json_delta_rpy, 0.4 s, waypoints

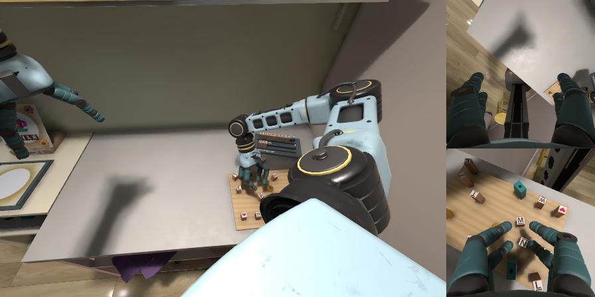R 239 -386 885, -55 16 -82, 28 96 0, 26, tips 19 -21 131, 19 21 131, -19 21 131, -19 -21 131. L 514 -31 1225, 0 0 -100, 0 -100 0, 112, tips 19 66 131, 19 -66 131, -19 -66 131, -19 66 131. Base. Camera 106 -60 1460, 44 -48 -76, -74 -68 0

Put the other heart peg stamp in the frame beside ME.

{"right": {"position": {"x": -20.6, "y": 44.8, "z": 0.5}, "rotation": {"roll": 0.6, "pitch": 1.5, "yaw": 29.5}, "thumb": {"thumb_x": 0.0, "thumb_y": 0.4, "thumb_z": -0.1}, "index": {"index_x": 0.0, "index_y": -0.4, "index_z": -0.1}, "middle": {"middle_x": 0.0, "middle_y": -0.4, "middle_z": -0.6}, "ring": {"ring_x": 0.0, "ring_y": 0.2, "ring_z": -0.3}}, "left": {"position": {"x": -0.1, "y": -0.1, "z": 0.0}, "rotation": {"roll": -0.1, "pitch": -0.1, "yaw": 0.0}}, "base": {"forward": 0.1, "left": 0.0, "turn_left": 0.0}}
